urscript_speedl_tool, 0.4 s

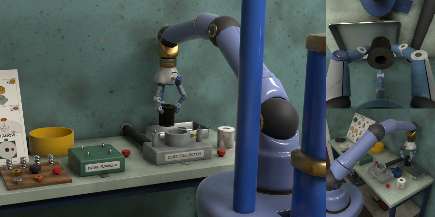R 19 413 1859, 0 100 1, -99 -1 13, 50, tips 0 -32 146, 29 17 146, -29 17 146. Base. Camera 521, 0 22 98, 100 -1 0

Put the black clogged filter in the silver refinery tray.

speedl(in_tool([0.000, 0.001, 0.056, 0.00, 0.00, 0.00]), a=5)
rq_move(192)
set_thumb([0.000, 0.000, 0.000])
set_index([0.000, 0.000, 0.000])
set_middle([0.000, 0.000, 0.000])
set_base([0.000, 0.000, 0.000])
